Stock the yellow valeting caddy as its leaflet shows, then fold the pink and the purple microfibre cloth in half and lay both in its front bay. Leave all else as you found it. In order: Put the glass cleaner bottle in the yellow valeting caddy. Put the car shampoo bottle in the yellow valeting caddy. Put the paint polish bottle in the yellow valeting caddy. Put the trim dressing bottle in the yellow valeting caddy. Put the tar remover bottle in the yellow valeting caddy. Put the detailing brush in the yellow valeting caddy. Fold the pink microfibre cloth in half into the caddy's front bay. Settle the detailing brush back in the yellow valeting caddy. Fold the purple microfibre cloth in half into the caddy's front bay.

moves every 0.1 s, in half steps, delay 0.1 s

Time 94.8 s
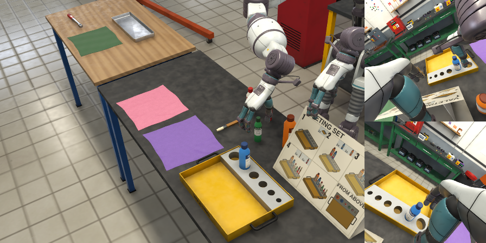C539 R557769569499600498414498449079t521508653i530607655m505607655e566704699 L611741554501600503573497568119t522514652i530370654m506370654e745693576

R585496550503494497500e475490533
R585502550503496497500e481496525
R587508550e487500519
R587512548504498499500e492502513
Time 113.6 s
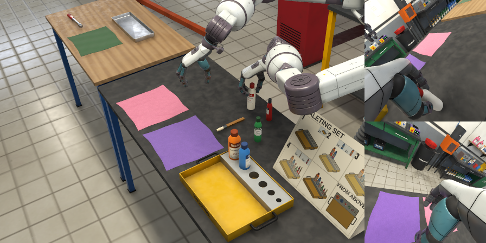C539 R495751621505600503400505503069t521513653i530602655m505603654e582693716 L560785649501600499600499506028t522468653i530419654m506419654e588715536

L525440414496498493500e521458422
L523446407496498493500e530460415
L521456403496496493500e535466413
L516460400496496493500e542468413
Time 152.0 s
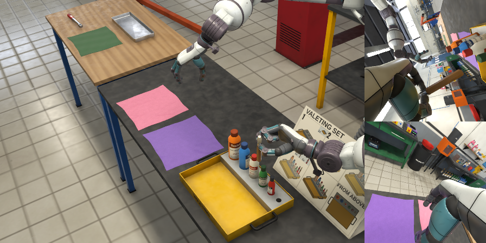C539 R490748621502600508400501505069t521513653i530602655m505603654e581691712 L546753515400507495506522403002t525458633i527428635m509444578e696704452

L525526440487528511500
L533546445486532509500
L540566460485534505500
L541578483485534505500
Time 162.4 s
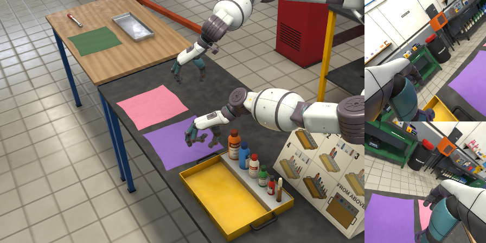C539 R490748621502600508400501505069t521513653i530602655m505603654e581691712 L495783556473595488595529514042t521485648i522399649m509445593e616709489

hold
hold
hold
hold
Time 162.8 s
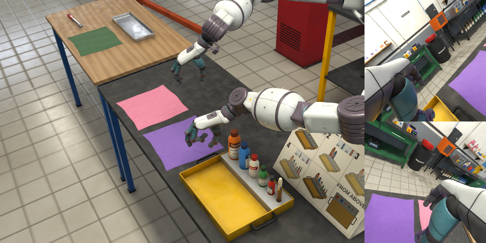C539 R490748621502600508400501505069t521513653i530602655m505603654e581691712 L495783556473596488595528514042t521485648i522399649m509445593e616709489

hold
hold
L498500501
L498500501
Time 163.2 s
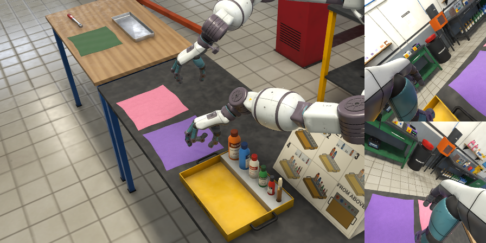C539 R490748621502600508400501505069t521513653i530602655m505603654e581691712 L494782556473596488595528514042t521485648i522399649m509445593e616709489

hold
Lt500501501i500498501m500500501
Lt501507503i501491504m499499514
Lt503515505i504482506m498486539
Lt497522503i506478503m497450556
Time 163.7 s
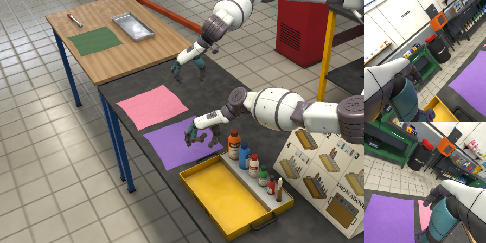C539 R490748621502600508400501505069t521513653i530602655m505603654e581691712 L494782556473596488595528514055t523492651i523389654m508445609e616709489

Lt499518501i507482500m498435546
Lt502514499m499446521
Lt501507499m500472503
Lm500484500
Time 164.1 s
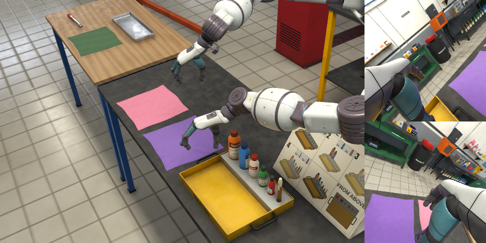C539 R490748621502600508400501505069t521513653i530602655m505603654e581691712 L494782556473596488595528514118t523513652i530370654m505379654e616709489

hold
B500499500
B501497500
B504493500
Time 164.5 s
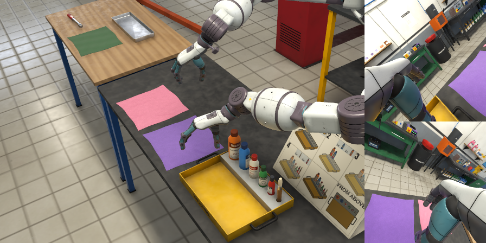C539 R490748622502600508400501505069t521513653i530602655m505603654e581691712 L494782556473596488595529514119t522514652i530371654m505370655e616709489

B506488500
B508483500
B510479500
B513476500
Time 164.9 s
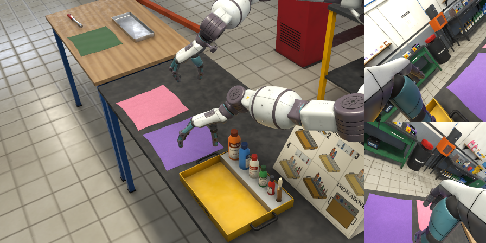C539 R486748628502600508400501505069t521513653i530602655m505603654e577691719 L491783563473596488595528514119t522514652i530371654m505370655e612709496

B514472500
B515469500
B517467500
B518465500
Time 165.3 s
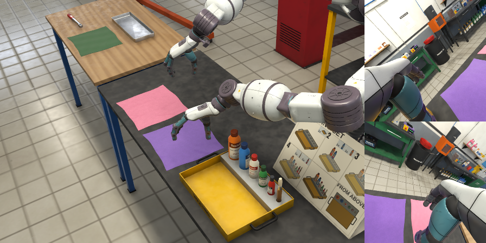C539 R479748641502600508400501505069t521513653i530602655m505603654e570691732 L483782575473596488595528514119t522514652i530371654m505369655e604709509

B518464500
B519463500
B519463500
B519463500
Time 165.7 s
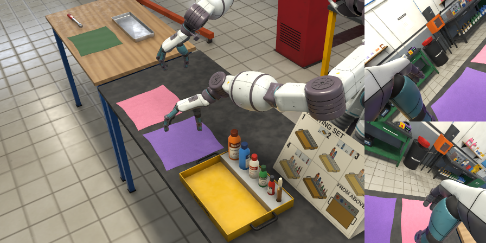C539 R471748655502600508400501505069t521513653i530602655m505603654e561691747 L475782589473596488595528514119t522514652i530371654m505369655e595709524

B518463500
B517465500
B516467500
B515470500
